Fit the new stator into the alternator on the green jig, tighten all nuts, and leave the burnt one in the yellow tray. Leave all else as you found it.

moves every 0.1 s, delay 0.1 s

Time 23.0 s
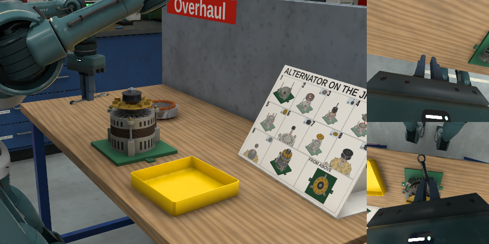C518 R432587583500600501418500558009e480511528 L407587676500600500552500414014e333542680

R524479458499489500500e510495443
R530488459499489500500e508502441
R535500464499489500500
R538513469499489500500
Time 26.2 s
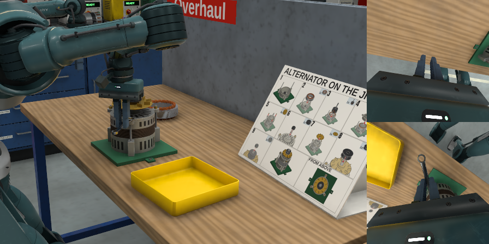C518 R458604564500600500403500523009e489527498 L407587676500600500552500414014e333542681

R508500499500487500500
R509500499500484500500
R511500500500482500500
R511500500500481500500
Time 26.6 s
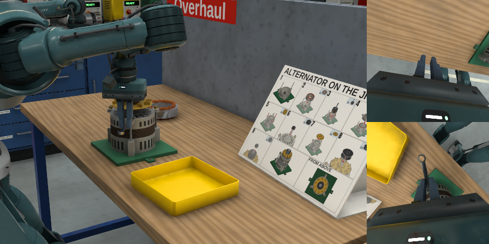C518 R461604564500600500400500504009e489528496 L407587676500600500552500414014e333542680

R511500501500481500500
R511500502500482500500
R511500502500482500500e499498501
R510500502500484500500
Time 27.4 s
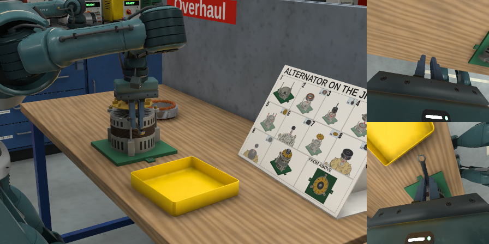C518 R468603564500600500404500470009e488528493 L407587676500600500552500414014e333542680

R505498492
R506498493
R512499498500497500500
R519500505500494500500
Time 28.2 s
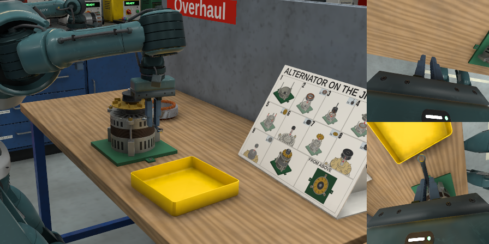C518 R483603568499600500410499457009e489531496 L407587676500600500552500414014e333542681

R530500541500484499500e503503539
R524500544501484500500e501503542
R516499544501485500500e498502542
R509500541501486499500e496504540
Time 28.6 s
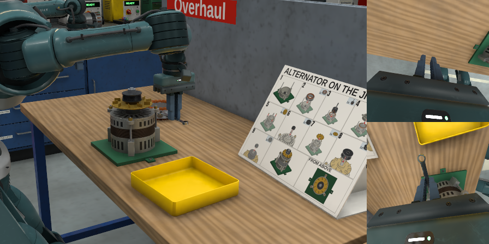C518 R495603585499600500422499437009e490532514 L407587676500600500552500414014e333542681

R504500532501490499500
R501500521501494500500
R500500510500497500500
R500500503
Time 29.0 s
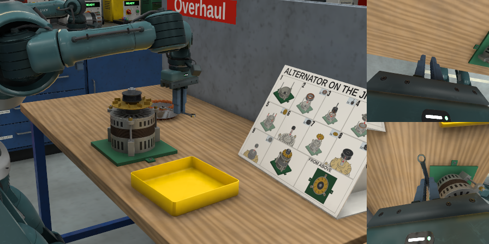C518 R496603597500600500431500428009e488534523 L407587676500600500552500414014e333542681

hold
hold
hold
R497500502500499500500
R494500504
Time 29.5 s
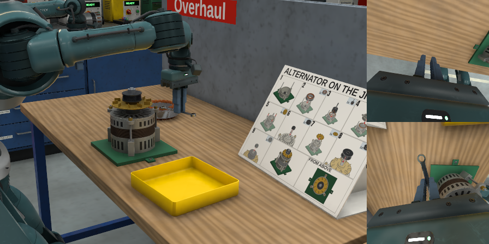C518 R496603597500600500431500427009e488534524 L407587676500600500552500414014e333542681

R493500505
R493501504
R494501504
R494501503
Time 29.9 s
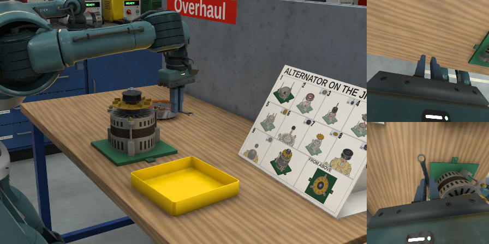C518 R493603599500600500432500427009e488534525 L407587676500600500552500414014e333542681

R495501503
R495501503
hold
hold
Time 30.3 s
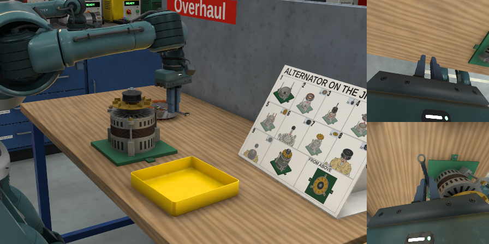C518 R491604600500600500432500427009e488534526 L407587676500600500552500414014e333542681

hold
R501499502500496500500 L504501492
R502499504500492500500 L509501481
R504500506500487500500 L516502469e520483506
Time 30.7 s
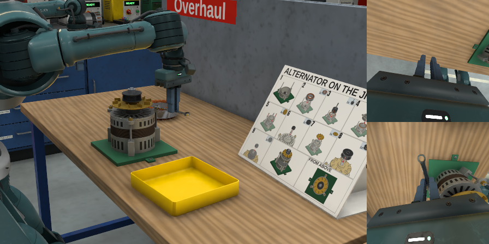C518 R492603601500600500436500423009e488534527 L409587672500600500552500414014e335541681

R506501508500484500500 L521502460e529474507
R506500510501481500500 L524502454500499500500e538471507
R505500510501481500500 L524503453
R505500510500481499500 L525503451
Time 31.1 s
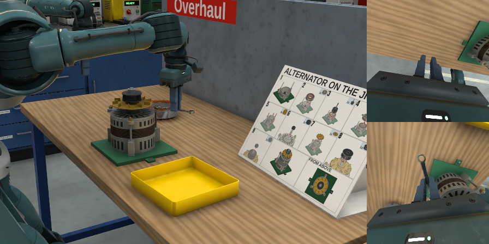C518 R494603605499600500457499410009e487535531 L418588654500600501552501415014e350530684

R504500510501481499500 L525503451
R503500510501482499500 L525503451e556474493
R503500509500483500500 L526503451e559475487
R503500504500492500500 L526503450
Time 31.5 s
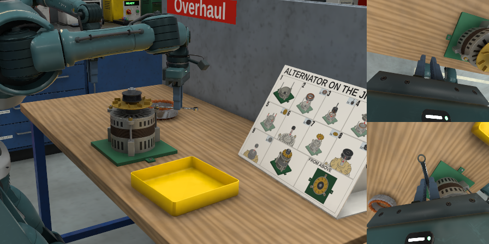C518 R495603609500600500481500402009e485537535 L429590633500600501552501415014e374519681

R504500498500502500500 L525503451
R507499497 L524502455
R508498498500502500500 L521502460e544491476
R509498500 L516502471
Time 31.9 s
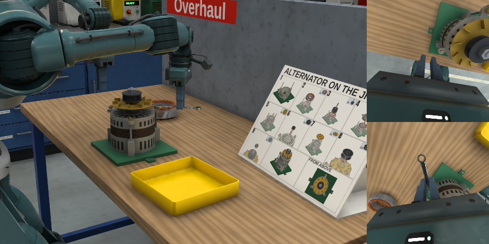C518 R498603609500600500479500402009e485537535 L438591614500600500552500415014e396514672

R510498499 L510501483
R508500495500501500500 L504500492
R506502487500502500500
R507504475500503500500 L500500499500500500500
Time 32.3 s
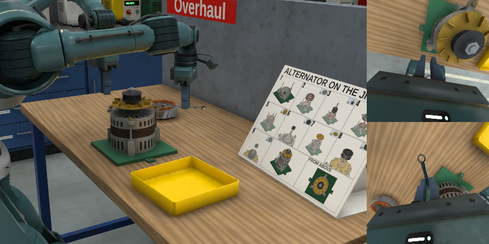C518 R501603606500600500478500403009e486537533 L441591609500600500552500415014e401513668

R511505464500504500500 L500500500
R514506456500505500500
R516506451500506500500
R516505448500506501500
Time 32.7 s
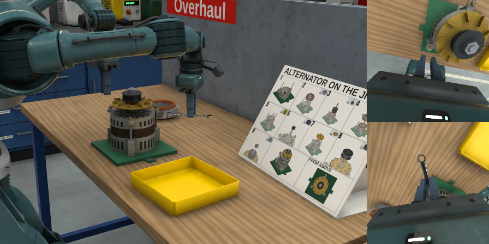C518 R507605589500600500471500404009e490537516 L441591609500600500552500415014e401513668

R516504448500506501500
R516504448499506500500e499497456
R516503448499506500500
R516503449500506500500
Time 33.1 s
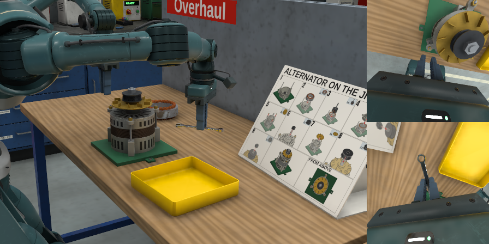C518 R514607566500600500462500407009e490536496 L441591609500600500552500415014e401513669

R516503449500506500500
R516503449500506500500
R516503449499505500500
R516504449499505500500
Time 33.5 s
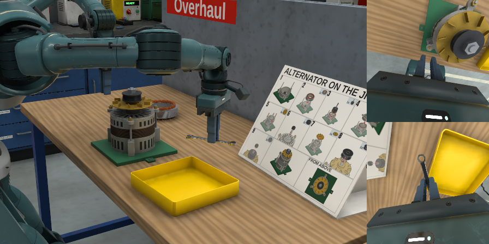C518 R521608544500600500455500411009e486538479 L441591609500600500552500415014e401513669

R516504448500506500500e486501468
R516504448500506500500
R516504449500506500500
R516506448500506500500
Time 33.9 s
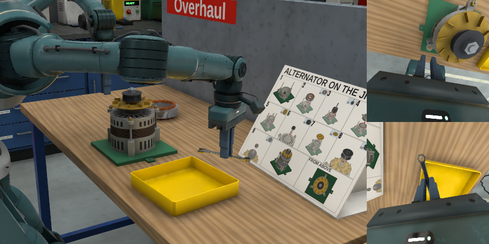C518 R527610522500600500447500415009e479539466 L441591609500600500552500415014e401513669

R517507449500506500500
R516508449500506500500
R516510450499506500500
R516513450499506500500
